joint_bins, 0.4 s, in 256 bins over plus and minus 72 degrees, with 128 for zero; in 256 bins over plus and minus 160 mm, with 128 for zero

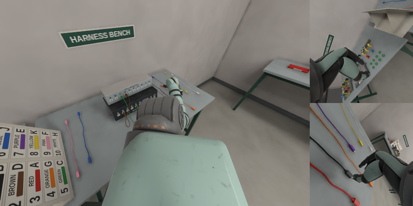R joints -21 30 77 78 27 -105 83, -123 -747 57, -12 13 -98, -69 -73 -1, 15, tips 12 20 104, 13 59 105, 5 36 62. L joints 66 87 -51 105 112 -68 6, 498 325 353, 17 18 -97, -72 70 0, 15, tips 13 -20 104, 13 -59 105, 5 -36 62. Torso joints 359. Base. Head -83 45. Camera 14 -82 642, 6 -70 -71, -99 -12 3

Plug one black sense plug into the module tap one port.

128 128 127 125 127 132 128 48 128 128 128 128 128 128 128 128 128 128 128 128 128 128 128 128 48 128 128 128 128 128 128 128 128 128 128 128 128 128 128 128
